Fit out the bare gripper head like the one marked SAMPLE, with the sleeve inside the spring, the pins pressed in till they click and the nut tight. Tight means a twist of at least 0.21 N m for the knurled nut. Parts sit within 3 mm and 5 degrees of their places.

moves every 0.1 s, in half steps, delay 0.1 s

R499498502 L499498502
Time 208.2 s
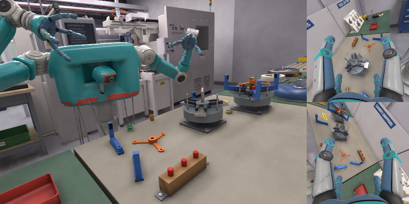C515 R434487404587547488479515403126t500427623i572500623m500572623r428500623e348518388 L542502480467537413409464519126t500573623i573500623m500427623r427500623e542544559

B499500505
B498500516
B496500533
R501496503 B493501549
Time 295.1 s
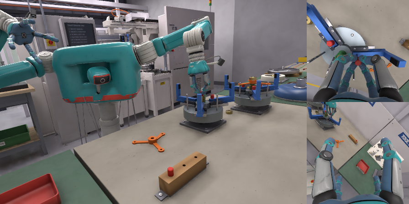C515 R399486411576547455443515419126t500427623i572500623m500572623r428500623e314518430 L546546424510599489542486410009t500512622i511500622m500489623r489500623e567476496

L499522502m499523485
L499524502t500485491i476499483m499525483r526499482
L502526501t500483489i473499480m499527480r529499479
L502528501t500481487i471500478m499530477r531500476
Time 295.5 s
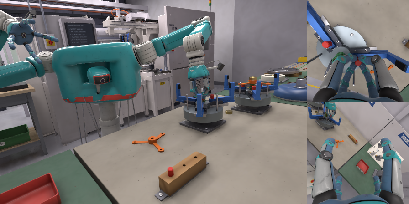C515 R399486411576547455443515419126t500427623i572500623m500572623r428500623e314518430 L546550424510599488542485410009t500512622i511500622m500489622r489500623e567476494

L502526501t500480486i470500476m499531475r532500474
Lm499531476
Lt500480486
L502510501
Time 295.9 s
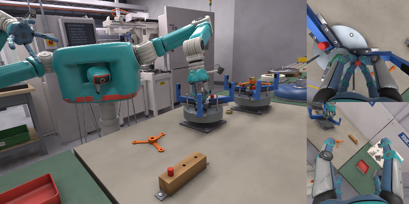C515 R399486411576547455443515419126t500427623i572500623m500572623r428500623e314518430 L546553424510599488542485410009t500511621i511500622m500489622r489500622e567476493

hold
Lt500484490i476500483m500525483r525500482
L502508501t500494497i491500495m500509495r510500495
L502506501t500501500i501500500m500499500r499500500
L502502501t500502500i502500500m500498500r498500500
L502498501t500503500i503500500m500497500r497500500
L502488501t500504500i503500500m500496500r497500500
L500472500t500510501i510500501m500489501r489500500
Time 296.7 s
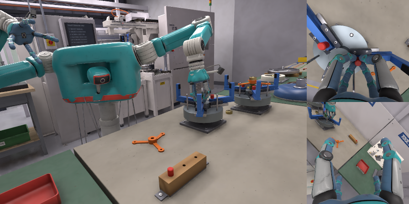C515 R399486411576547455443515419126t500427623i572500623m500572623r428500623e314518430 L546554424510599489542486410013t500514622i513500622m500487622r487500623e567477493

L500446500t500508501i509500501
L498428499m500493501r492500500
L490426484500506500500m500497500
L480434462501512498500t500501500
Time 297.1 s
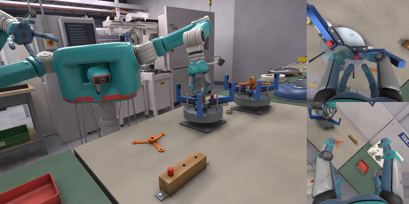C515 R399486411576547455443515419126t500427623i572500623m500572623r428500623e314518430 L546543424510599489542486410032t500523623i522500623m500477623r477500623e566476496

L467454437501520498500
L459474417499526497500
L455488411500528496500
L452496408500528496500e487506393
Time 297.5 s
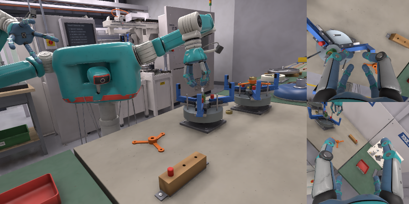C515 R399486411576547455443515419126t500427623i572500623m500572623r428500623e314518430 L541534413510599488531485406033t500523623i523500623m500477623r476500623e567476482

L453508410498528495500e480502400
L454518413497528497500
L455530416497528497500
L457540416498526495500
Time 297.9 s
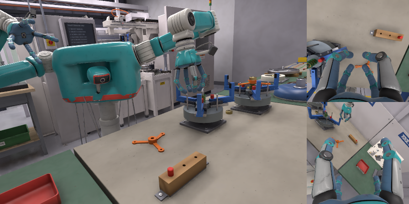C515 R399486410576547455443515419126t500427623i572500623m500572623r428500623e314518430 L531534393510598485509484402034t500523623i523500623m500476623r476500623e563478460

L459546417498526495500
L458546419497526497500
L457546421498526495500
L458546419498526495500
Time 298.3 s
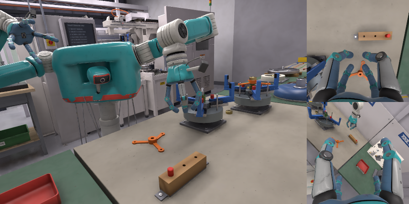C515 R399487410576547455443515419126t500427623i572500623m500572623r428500623e314518430 L520545372510598482486484402034t500523623i523500623m500476623r476500623e554484441

L458546419498526495500e439530431
L458546419498524495500e433530434
L462542425498522495500
L467540439498520495500
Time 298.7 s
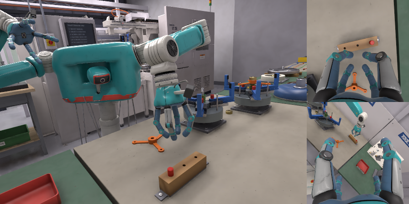C515 R399486410576547455443515419126t500427623i572500623m500572623r428500623e314518430 L510556353510597480467485407034t500523623i523500623m500476623r476500623e541491425

L477530459499514497500
L489518480498508499500
L496506494
L500500500
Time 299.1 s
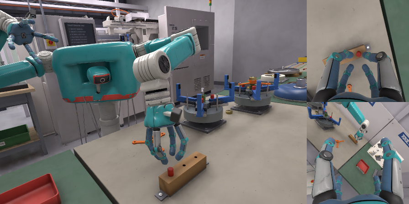C515 R399487410576547455443515419126t500427623i572500623m500572623r428500623e314518430 L505563343510597479457486411034t500523623i523500623m500476623r476500623e531497418

hold
hold
L503506499t500497500i496500500m500504500r504500500
L504516495t500496500i495500500
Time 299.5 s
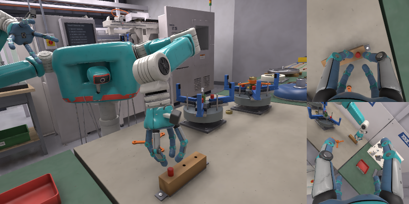C515 R399486410576547455443515419126t500427623i572500623m500572623r428500623e314518430 L505564343510597478456485411034t500523623i523500623m500476623r476500623e531497418

L502524495t500496500i495500500m500505500r504500500
L502526495t500496500i495500500m500505500r505500500
L502520496t500496500i495500500m500505500
L501512498t500496500i495500500m500505500r505500500
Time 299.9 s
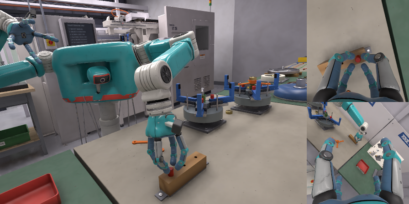C515 R399486410576547455443515419126t500427623i572500623m500572623r428500623e314518430 L505569341510597478456485411025t500519623i518500623m500481623r480500623e529500417

L500504500t500496500i494500500m500505500r505500500
Lt500496500i494500500m500505500r505500500
Lt500496500i494500500m500505500r505500500
Lt500496501m500505500r503500500
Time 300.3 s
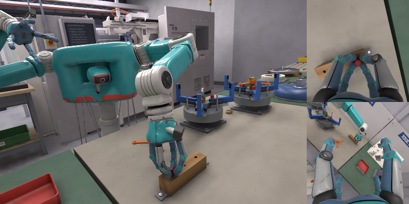C515 R399486410576547455443515419126t500427623i572500623m500572623r428500623e314518430 L506571341510597478456485411015t500514623i513500624m500486623r485500623e528502417

Lt500496498i492500496m500507496r507500496
Lt500487492i479500486m500520487r520500487
Lt500484489i474500481m500525482r526500483
Li476500483m500523484r524500484
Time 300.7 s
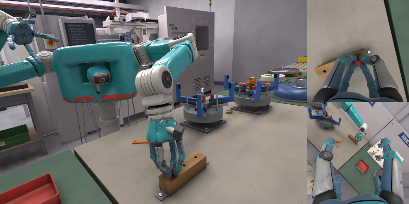C515 R399486410576547455443515419126t500427623i572500623m500572623r428500623e314518430 L506571341510597478456485411011t500513624i511500624m500488624r486500623e529502417

L501494503
L502486501
L500476500
L499458502
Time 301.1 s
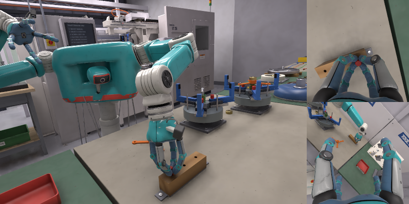C515 R399486410576547455443515419126t500427623i572500623m500572623r428500623e314518430 L506570341510597479456485411009t500511622i510500623m500489623r487500623e529501417

L500442504
L503434512
L507436527
L514444551502498501500
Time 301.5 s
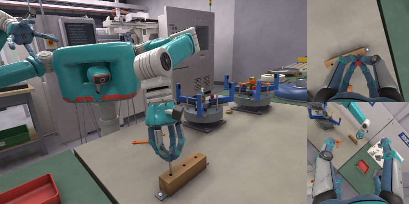C515 R399486410576547455443515419126t500427623i572500623m500572623r428500623e314518430 L506559342510597478456485411009t500511622i510500623m500489623r487500623e531495418

L520450571504496502500
L523454583504496502500t500484489i475500482m499524483r526500482
L525454590503496503500t500482488i473500479m499527480r529500480
L526456593505496502500t500480486i470500476m499530477r531500476
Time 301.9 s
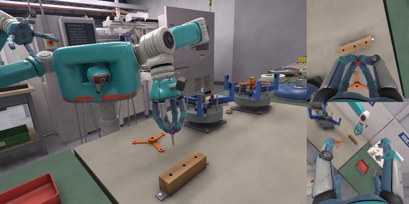C515 R399486410576547455443515419126t500427623i572500623m500572623r428500623e314518430 L510549356510597480458486410009t500511622i510500623m500489622r487500623e543487427

L526458591505498502500i470500475m499530476r532500475
L525456590505498502500
L525456590504496502500t500480486m499530476
L525456590504496502500
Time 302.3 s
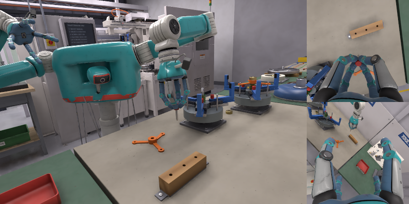C515 R399486410576547455443515419126t500427623i572500623m500572623r428500623e314518430 L516540376509598483460487409008t500511622i509500622m500489622r487500622e555481443

L526456591505496502500
L526456591505496502500
L525456590505496502500
L524458588
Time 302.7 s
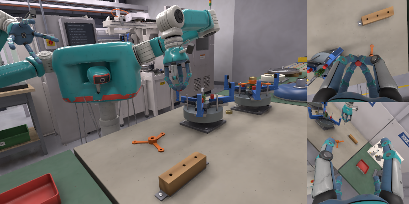C515 R399486410576547455443515419126t500427623i572500623m500572623r428500623e314518430 L521532393508599485463489408008t500511622i509500622m500489622r487500622e563477460

L522464578504498502500i470500476m499530476
L516472556504498502500m499530476
L511482534m499530476
L504490515m499530476
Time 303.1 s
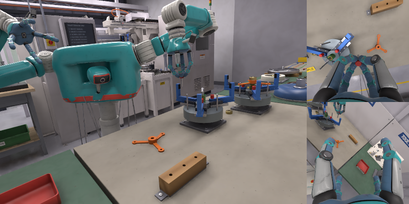C515 R399486411576547455443515419126t500427623i572500623m500572623r428500623e314518430 L526523412507599488465491407008t500511622i509500622m500489622r487500622e566475476

Lm498530476
Lm498530476
Lm498530476
Lm498530476 B500500501
Lm498530476 B500500510
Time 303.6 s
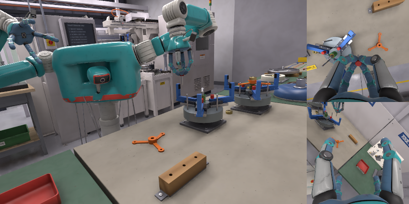C515 R399486411576547455443515419126t500427623i572500623m500572623r428500623e314518430 L526522414507599488465491407008t500511622i509500622m500489622r487500622e566475478

Lm498530476 B500500527
L502498505500498500500t499480486m498530476 B500500545
R503498503 Lt499480486m498530476 B500502555
R503498499 Lt499480486m498530476 B500503559
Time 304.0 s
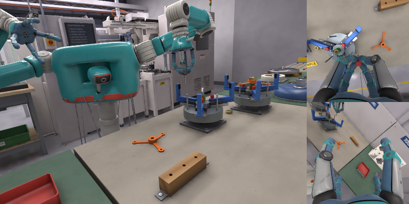C515 R405486409579547461449515415126t500427623i572500623m500572623r428500623e318518422 L532522422508599489473491404008t500511622i509500622m500489622r487500622e567475488

L500498500t499480486m498530476 B501505558
Lt499480486m498530476 B501507549
Lt499480486m498530476 B500508532
L499498497t499480486m498530476 B499510513
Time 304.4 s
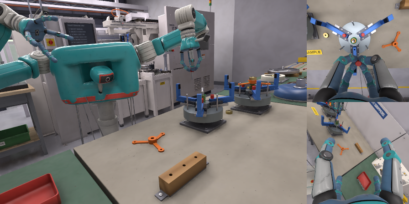C515 R420486407584547475464515408126t500427623i572500623m500572623r428500623e332518405 L542522441509599490489491401008t500511622i509500622m500489622r487500622e566475512

R495498502 L496496498t499480486m498530476
L497496501t499480486m498530476
R500496504 Lt499480486i471500477m497530476
Lt499480486m497530476
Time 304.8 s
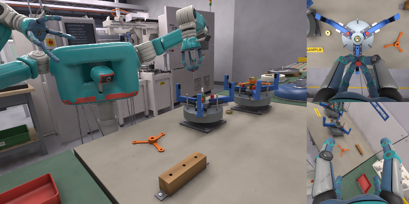C515 R421487406585547477466515407126t500427623i572500623m500572623r428500623e334518403 L543522442510599491492491401008t500511622i509500622m500489622r487500622e565475514

Lt499480486m497530476
R499498502 Lt499480486m497530476
Lt499480486m497530476
Lt499480486m497530476
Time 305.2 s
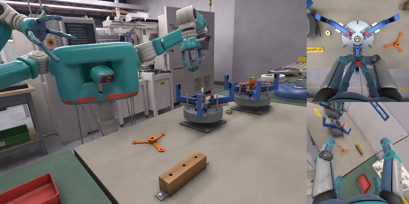C515 R421486406585547477466515407126t500427623i572500623m500572623r428500623e334518403 L543522442510599491492491401008t500511622i509500622m500489622r487500622e565475514

Lt499480486m497530476
L499500502t499480486m497530476 B500500500
L499512502t499480486m497530476r532500474
L502532501t499480486m497530476
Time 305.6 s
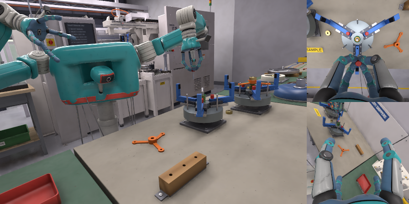C515 R421486406585547477466515407126t500427623i572500623m500572623r428500623e334518402 L543523442510599490492491401008t500511622i509500622m500489622r487500622e565475514

L499558506t499480486m497530476
L499574511t499480486m497530476
L499564506t499480486m497530476
L499542502t499480485m497530475
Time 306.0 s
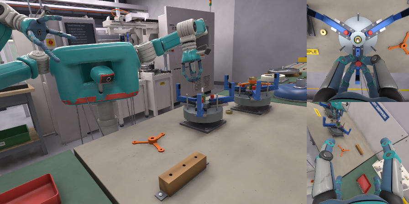C515 R421486406585547477466515407126t500427623i572500623m500572623r428500623e334518402 L543536443509599491492492401008t500511622i509500622m500489622r487500622e566476515

L499518502500502500500t499480485m497530475r533500474
Lt499480486m497530475
Lt499480486m497530476r532500475
Lt499480486m497530476
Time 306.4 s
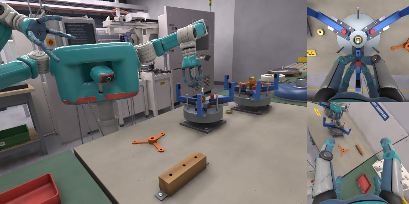C515 R421486406585547477466515407126t500427623i572500623m500572623r428500623e334518403 L543540444509599491491492401008t500511621i509500622m500489622r487500622e566477514

L500498500t499480487m497530476
L499502502t499480487i471500478m497530476
L501508503499500497500t499480486m497530475r532500474
L501512503t499480486m497530476
L501514503t499480486m497530476
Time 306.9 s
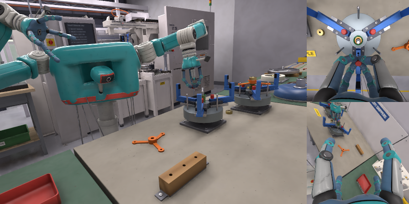C515 R421486406585547477466515407126t500427623i572500623m500572623r428500623e334518403 L543542444511599490491491401008t500511622i509500622m500490622r487500622e566477514

L499514502t499480486m497530476
L500512500t499480486m496530476
L500514500t499480486m496530476
L499516502t499480486m496530476
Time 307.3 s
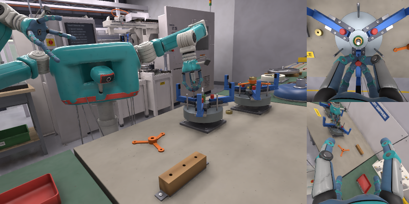C515 R421486406585547477466515407126t500427623i572500623m500572623r428500623e334518403 L543545444511599490491491401008t500511622i509500622m500489622r487500622e566477514

L499520502t499480486m496530476
L501522503t499480486m496530476
L501524503t499480486i472500478m496530476r532500475
L499526502t499480486m496530476
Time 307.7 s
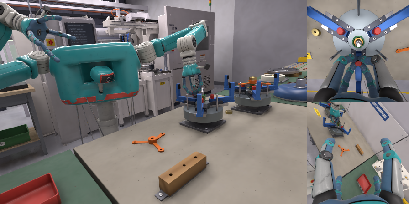C515 R421486406585547477466515407126t500427623i572500623m500572623r428500623e334518403 L543550444511599490491491401008t500511621i509500622m500489622r487500622e566478513

L499528502t499480486m496530476
L501524503t499480486m496530476
L501516503t499480486m496530476
Lt499480486i472500479m496530476
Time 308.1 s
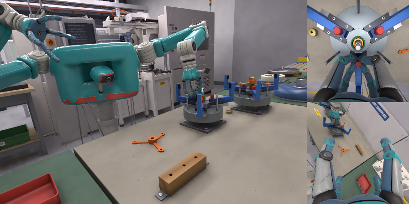C515 R421486406585547477466515407126t500427623i572500623m500572623r428500623e334518403 L543553444511599490491491401008t500511621i509500622m500489622r487500622e567479512

Lt499480486m496530476
Lt499480486m496530476
Lt499485490i478500485m498524483r526500482
L499508502t500495497i492500496m499509495r510500495
L499506502t500501500i501500500m500499500r499500500
L499504502t500502500i502500500m500498500r498500500
L501498503t500503500i502500500m500497500r497500500
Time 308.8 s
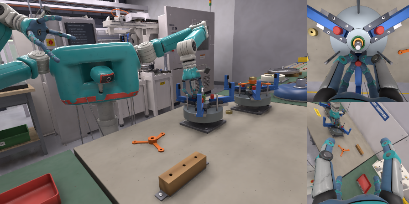C515 R421486406585547477466515407126t500427623i572500623m500572623r428500623e334518403 L543554444511599490491491401011t500513622i511500623m500488622r486500622e567479511

L501488503t500504500i503500499m500496500r496500500
L500472500t500514501i516500500m500486501r486500501
L498448499498498499500t500517501i519500500m500482501r483500501
L495428496498496499500t500513501r487500501
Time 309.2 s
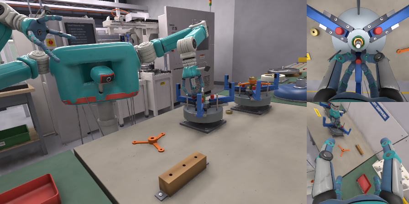C515 R421486406585547477466515407126t500427623i572500623m500572623r428500623e334518403 L543550444511599490491491401028t500522622i519500623m500480623r479500623e567479512

L479430484499492502500
L460446468499484502500
L441476451498474504500r499500500
L427502438498468505500e500506394
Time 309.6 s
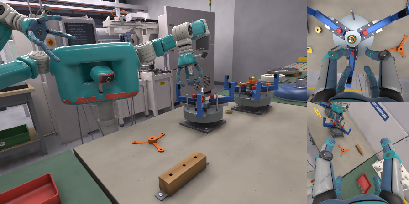C515 R421486406585547477466515407126t500427623i572500623m500572623r428500623e334518403 L539538440511599490498490401049t500531623i531500623m500469623r469500623e567477509

L423518434498466505500
L423528436498466505500
L428542441498466505500
L433554445498468504500
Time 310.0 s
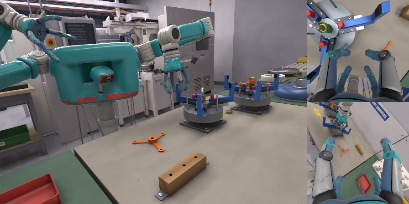C515 R421486406585547477466515407126t500427623i572500623m500572623r428500623e334518403 L522541426509599491523489403050t500531623i531500623m500468623r469500623e565480485

L437564449497472503500
L439568450497474503500
L440568453498472505500e459540422
L440568453498472505500
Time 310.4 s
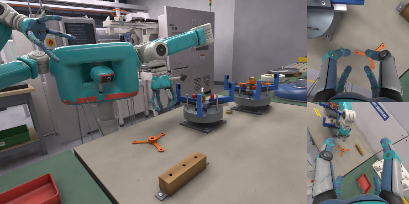C515 R421486406585547477466515407126t500427623i572500623m500572623r428500623e334518403 L506557412509599492547489412050t500531623i531500623m500468623r469500623e558488464

L444564455497476503500
L448560459497478503500
L464544473497484501500
L481526485499492502500
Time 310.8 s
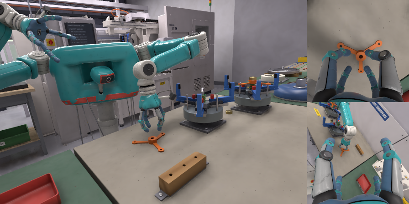C515 R421486406585547477466515407126t500427623i572500623m500572623r428500623e334518403 L495571403508599492562489422050t500531623i531500623m500468623r469500623e548498449

L492510494499496502500
hold
hold
L501506503t500496500i497500500m500504500r505500500
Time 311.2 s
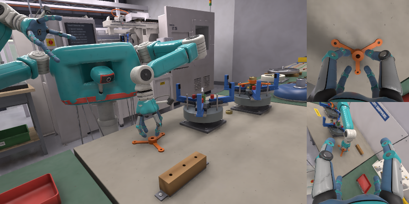C515 R421486406585547477466515407126t500427623i572500623m500572623r428500623e334518403 L493574401507599492564489424050t500531623i531500623m500468623r469500623e545501446

L502516501t500495500i496500500m500505500
L503522499t500495500m500505500r505500500
L500524500t500495500i496500500m500505500r506500500
L500518500498500499500t500495500i496500500m500505500r505500500
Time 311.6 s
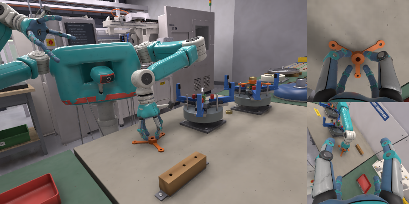C515 R421486406585547477466515407126t500427623i572500623m500572623r428500623e334518403 L493577401507599492564489424041t500527623i528500623m500472623r473500623e545503446

L502510501t500495500i496500500m500505500r506500500
L501504503t500495500i496500500m500505500r506500500
Lt500495500i496500501m500505500r501500500
Lt500501500i496500501m500501500
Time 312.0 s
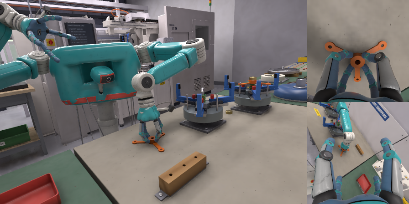C515 R421486406585547477466515407126t500427623i572500623m500572623r428500623e334518403 L494580401507599491564488424031t500521623i524500623m500477624r478500624e545505446

Lt500501499i495500500
Lt500498499i499500499m500502499r502500499
Lt500490496i490500495m500512495r512500495
Lt500485494i482500491m500520491r520500491
Lt500485494i481500491m500521490r520500490
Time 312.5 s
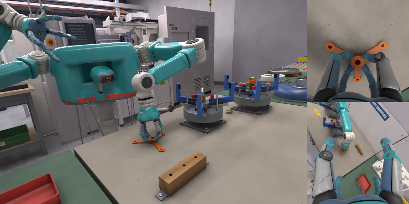C515 R421486406585547477466515407126t500427623i572500623m500572623r428500623e334518403 L494580401508599491564488424029t500520623i521500623m500478623r479500623e545505446

Li481500491m500521490
Li481500491r520500491
L500494500t500485493i480500490m500521489r520500490
L500486500m500522489r521500490
L501476503t500485492r521500489
L511456509500498500500t500484492i479500490m500523489r522500489
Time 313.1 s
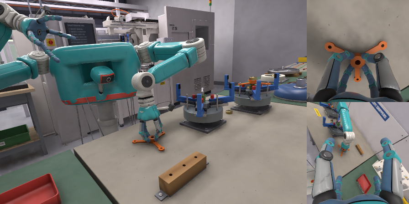C515 R421486406585547477466515407126t500427623i572500623m500572623r428500623e334518403 L494579401508599491564488424027t500520623i520500623m500479623r480500623e545504446

L522436514i479500489m500523488
L536422523500496500500i478500489m500524488r523500488
L546416530502494501500t500482490i476500487m500526485r525500486
L551412532502492501500t500481490i475499486m500527485r526499485e539444555
